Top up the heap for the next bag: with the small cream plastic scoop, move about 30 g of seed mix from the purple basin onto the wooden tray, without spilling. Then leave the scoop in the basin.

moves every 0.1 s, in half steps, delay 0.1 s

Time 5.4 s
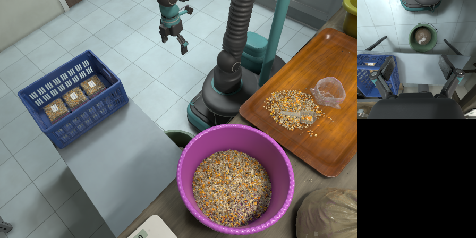C557 R478694458500600500572500431096e553662513

hold
R500494500
R500480500e500482500
R500464500e500464500
R500454500e500456500
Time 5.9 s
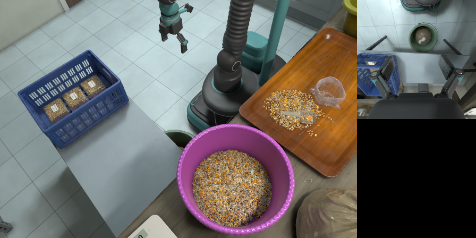C557 R478690458500600500572500431096e553658513

R500450500e498458499
R500454500e498458499
R500464500e502458501
R500478500e503464503
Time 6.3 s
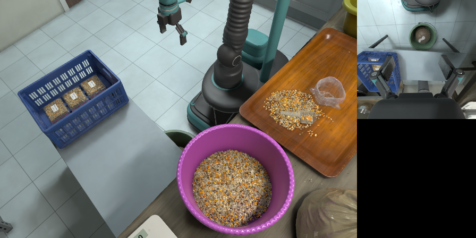C557 R478680458500600500572500431096e553649513

hold
R500500500
hold
hold
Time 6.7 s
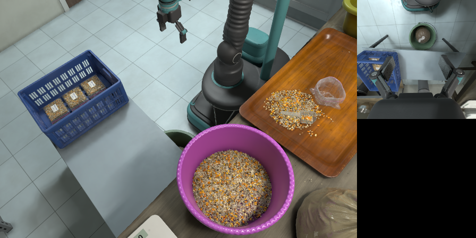C557 R478679458500600500572500431096e553647513

hold
R513496490497490500500
R529492477494476498500
R545486464491464498500
R553484453490456497500
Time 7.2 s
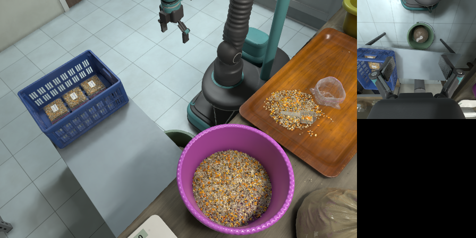C557 R482678455501600497580498440096e554647515

R564480441485446496500
R567480431483440496492
R573480420481434495500
R574480408479430494484
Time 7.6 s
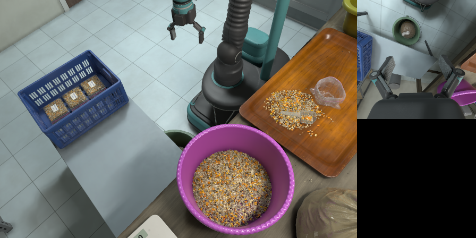C557 R496674442506599488597492477096e551647518

R576482400478428495500
R577484395475430495476
R580490395475432495500
R580494395477434497488
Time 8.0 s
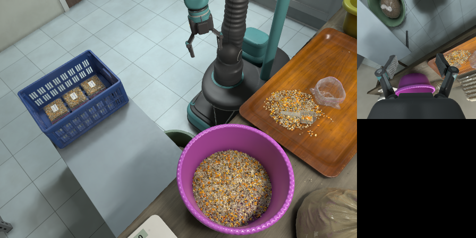C557 R512670420517596479595490529071e544646512

R578498401478440498500
R576502407481444498492
R574508418484448497500
R572516427486452499491
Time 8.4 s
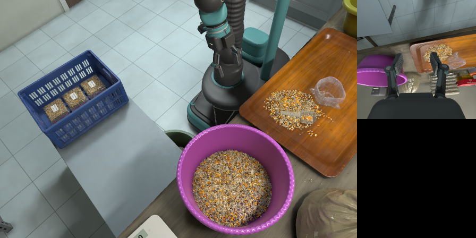C557 R529670400528593476573496568056e539646500

R571522442488456498500
R570530452494460498491
R570534462495464496500
R571536470497466497500
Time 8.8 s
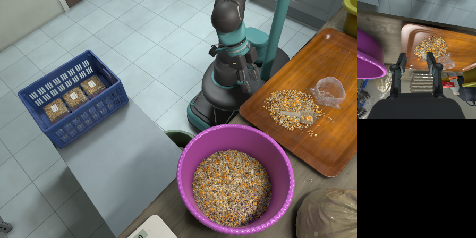C557 R544675388536591480548500588040e538646491

R569536479500470497500
R565538483500474497500
R556534489500478497500
R548528492500482497500
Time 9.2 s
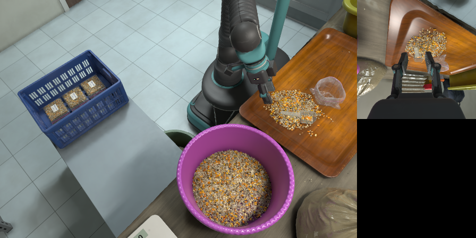C557 R559683383540591488528500596040e539647485

R535520495501488498500
R523512498500492500500
R511506499
R503502500500498500500
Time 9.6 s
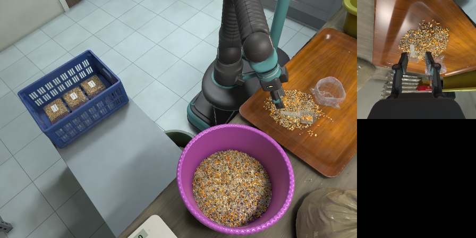C557 R565687382542591492520500598040e540648483

hold
hold
R508510494500502500500
R516520487
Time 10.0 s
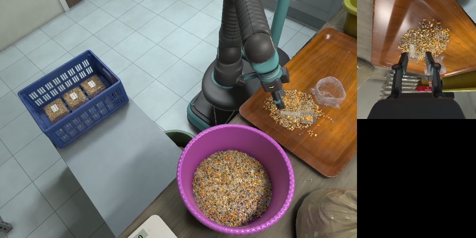C557 R566687382542591492519500598040e540648482

R517532485500502500500
R513536487500504500500
R510540490
R508540491
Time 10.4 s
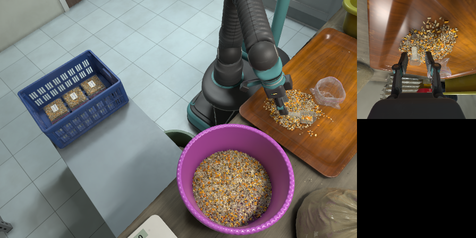C557 R569694379541591491522499598040e541648480

R504534495
R504524498500502500460
R503512500
hold
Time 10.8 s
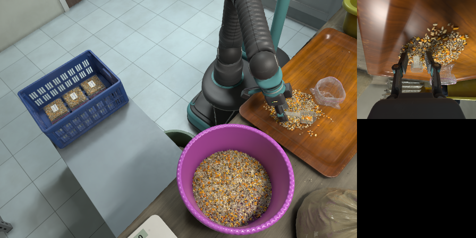C557 R570701378541591491522499597040e541648480

hold
hold
hold
hold
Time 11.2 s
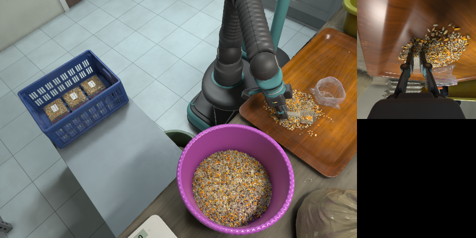C557 R570701378541591491522499597011e541648480

hold
hold
hold
hold
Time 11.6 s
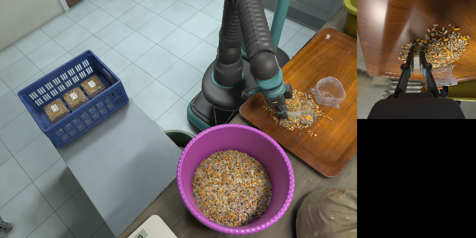C557 R570701378541591491522499597011e541648480

R498484496496496505500
R497466495492494509500
R495454496490492515500
R491450498491490521500
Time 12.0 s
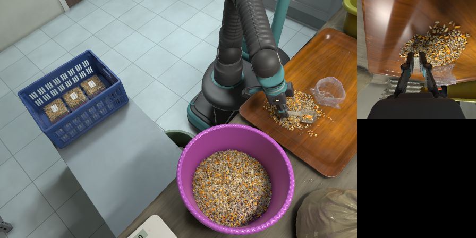C557 R570697377537592489519504598011e542648480

R486450501489488530500
R478454505487486538500
R473454511485482550500
R471454517485482557500
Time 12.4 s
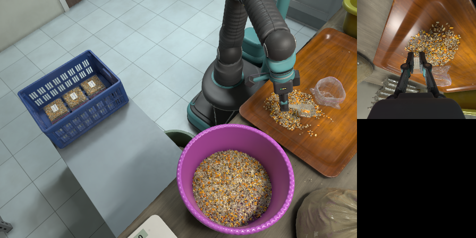C557 R566686378515597483507516598011e544648482

R474454523485482563500
R481458520487480567500
R495464519489480568500
R509472515487478570500
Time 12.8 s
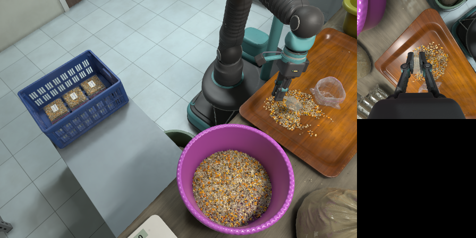C557 R561677382473592472483524596011e546647487

R525482510486478568500
R539490509484478567500
R548496508483476569500
R551502510481476567500
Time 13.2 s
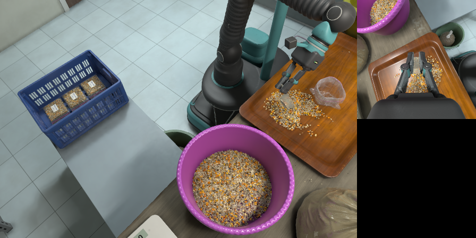C557 R567673385438565456457518588011e550647490

R552508512482478563500
R550510515482478557500
R541512516482482550500
R533512517482486542500
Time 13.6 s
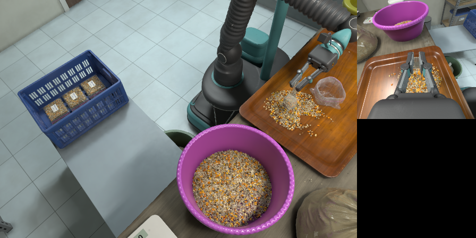C557 R578675387426526438437505578011e554647491

R526508513483492530500
R517500511488498521500
R511494506492504516500
R510490500494510513500
